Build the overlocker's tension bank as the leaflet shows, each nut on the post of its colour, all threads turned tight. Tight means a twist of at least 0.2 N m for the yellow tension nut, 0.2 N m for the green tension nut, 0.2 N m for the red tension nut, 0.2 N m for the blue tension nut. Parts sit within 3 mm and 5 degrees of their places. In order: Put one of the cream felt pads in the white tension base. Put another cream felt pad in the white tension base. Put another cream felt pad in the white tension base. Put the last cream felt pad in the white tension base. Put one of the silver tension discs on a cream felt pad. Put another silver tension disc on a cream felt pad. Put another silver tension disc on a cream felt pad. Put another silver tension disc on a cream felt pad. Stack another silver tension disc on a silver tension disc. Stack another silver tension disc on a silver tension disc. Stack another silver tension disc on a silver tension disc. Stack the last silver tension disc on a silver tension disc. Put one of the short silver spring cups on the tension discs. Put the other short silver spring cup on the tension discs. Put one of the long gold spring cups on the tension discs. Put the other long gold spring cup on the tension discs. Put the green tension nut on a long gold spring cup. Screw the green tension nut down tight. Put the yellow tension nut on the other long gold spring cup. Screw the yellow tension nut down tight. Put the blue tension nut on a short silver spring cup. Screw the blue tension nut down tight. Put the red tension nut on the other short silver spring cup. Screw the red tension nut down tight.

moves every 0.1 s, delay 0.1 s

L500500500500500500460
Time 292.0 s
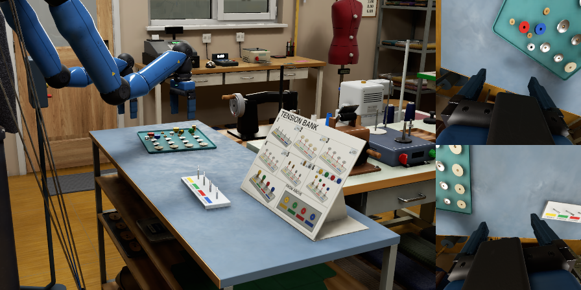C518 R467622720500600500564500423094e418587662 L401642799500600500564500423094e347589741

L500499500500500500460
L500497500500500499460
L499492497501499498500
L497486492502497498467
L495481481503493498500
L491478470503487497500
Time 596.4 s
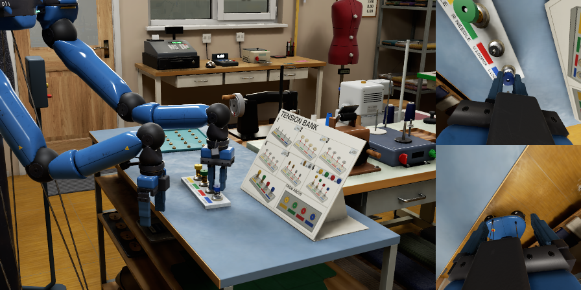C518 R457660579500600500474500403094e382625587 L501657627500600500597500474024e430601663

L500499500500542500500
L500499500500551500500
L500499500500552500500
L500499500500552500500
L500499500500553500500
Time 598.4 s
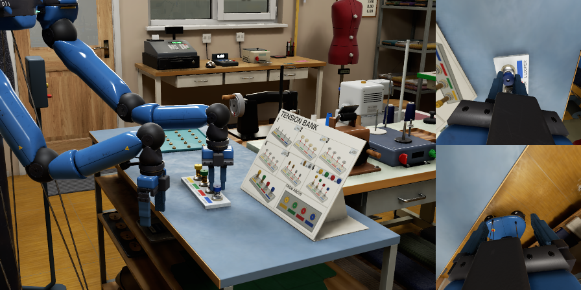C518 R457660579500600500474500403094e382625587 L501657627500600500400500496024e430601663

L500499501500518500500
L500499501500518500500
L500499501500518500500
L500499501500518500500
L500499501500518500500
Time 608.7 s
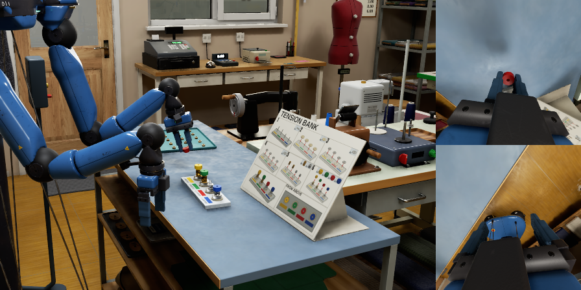C518 R457660580500600500474500403094e382625587 L473649699525597501597475505025e389634697

L522494446486460501500
L521496446487463503500
L521498446489468505500
L521499447492474507500
L520500448495480507500
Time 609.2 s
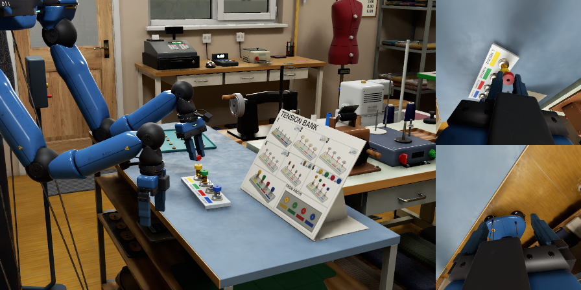C518 R457660580500600500474500403094e382625587 L485647670521598496571488570025e403629689

L519501450497486506500
L518501454499492506500
L515503461500496506500
L512506468501499505500
L507508479501500505500
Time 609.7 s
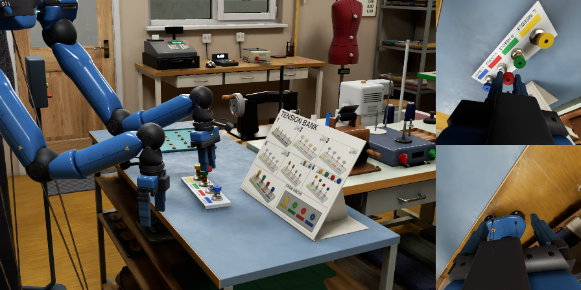C518 R457660579500600500474500403094e382625587 L494649645509600496557498582025e418618676

L504508489502500505500
L501506497502500505500
L499503500502500504500
L499500501501500502500
L499499500500500501500
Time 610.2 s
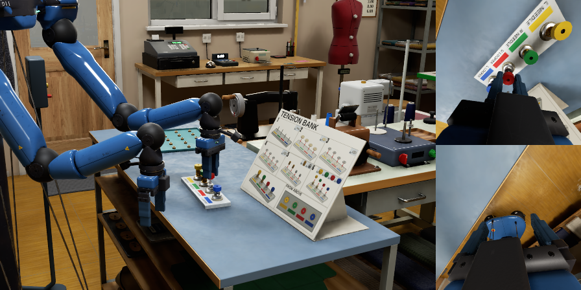C518 R457660579500600500474500403094e382625587 L496652641500600500557500582025e424612672

hold
L500500501
hold
hold
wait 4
L500502499
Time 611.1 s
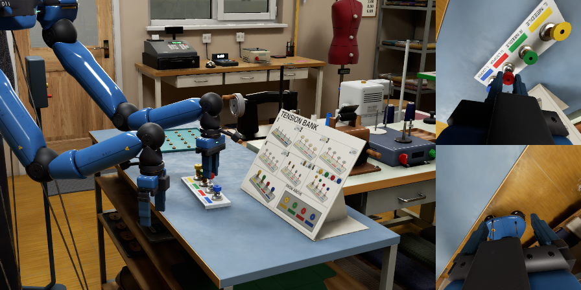C518 R457660579500600500474500403094e382625587 L496652641500600500557500582025e424611672

L500504499
L500504499
L500504500
L500503500
L500503500
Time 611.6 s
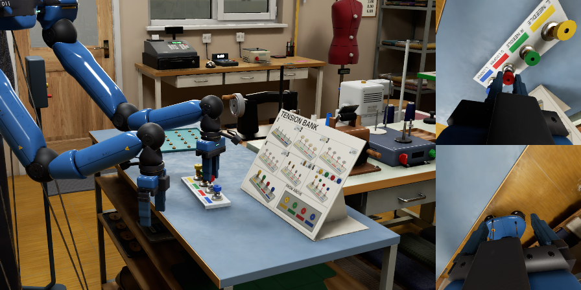C518 R457660579500600500474500403094e382625587 L496654641500600500557500582025e424611672

L500504500
L500504500
hold
hold
hold
hold
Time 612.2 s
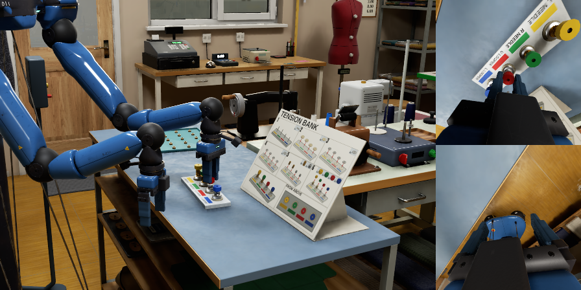C518 R457660580500600500474500403094e382625587 L496656641500600500557500582025e423612672

hold
L500500499
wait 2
L499500499500523500500
L499500499500547500500
L499500499500554500500
L499500499500555500500
L499500500500555500500
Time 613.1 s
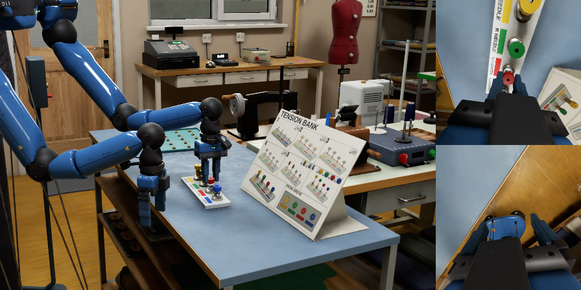C518 R457660580500600500474500403094e382625587 L496656641500600500595500530025e423612672

L499500500500555500500
L499500500500555500500
L499500500500555500500
L499500500500555500500
L500500500500555501500
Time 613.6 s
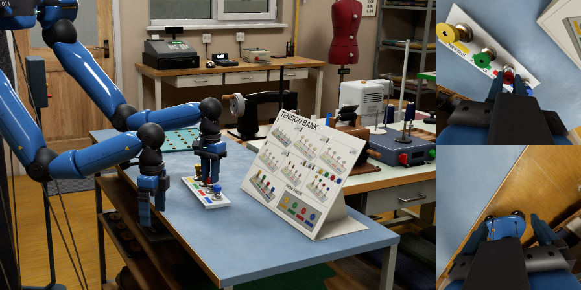C518 R457660579500600500474500403094e382625587 L495656641501600500573500432025e423612672

L500500500500555501500
L500500500500555500500
L500500500500555499500
L501500500500555500500
L501500500500554500500
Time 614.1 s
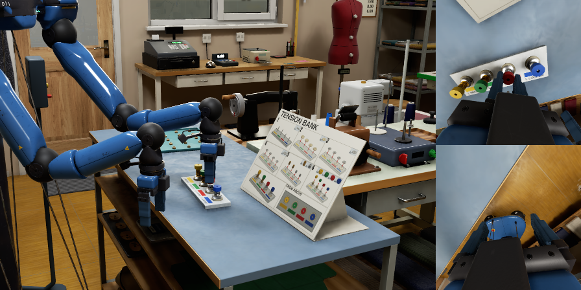C518 R457660580500600500474500403094e382625587 L495656641500600500478500403025e423612672

L501500500500555500500
L501500500500555500500
L501500500499555500500
L501500499499555500500
L501500499500555500500
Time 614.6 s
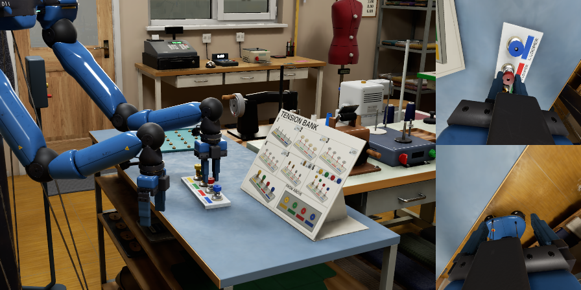C518 R457660580500600500474500403094e382625587 L496656641500600500405500470025e423612672

L501500499500555500500
L501500499500555500500
L500500498499555500500
L500500498499555500500
L500500498500555500500
